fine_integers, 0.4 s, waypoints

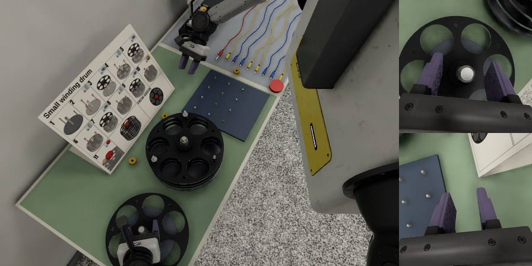R 306 -466 92, 38 56 -74, 83 -56 0, 34. L 407 127 109, 13 -70 -70, -98 -18 0, 63. Base. Camera 243 225 880, 1 -46 -89, -100 -1 -1
30642,-46572,9179,-23440,-12420,-9037,3370,40671,12684,10939,19334,-16121,8025,6254,0,0,0

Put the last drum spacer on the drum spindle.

29942,-52946,6047,-26544,-7604,-10188,3370,40677,12693,10937,19339,-16124,8025,6254,-9,-11,-5
